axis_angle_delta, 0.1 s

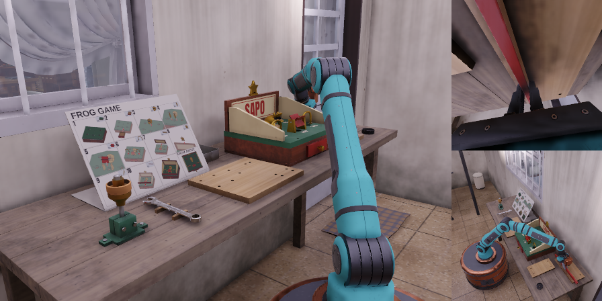R 1066 75 820, 42 -28 -87, 55 83 0, 11. Base. Camera -898 235 1224, 95 13 -28, 13 -99 -3

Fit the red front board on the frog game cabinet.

position: -0.2 -0.2 3.1; rotation: 0.14 -0.98 0.12 0.1; gripper: 0.0
base: 0.0 0.0 0.0
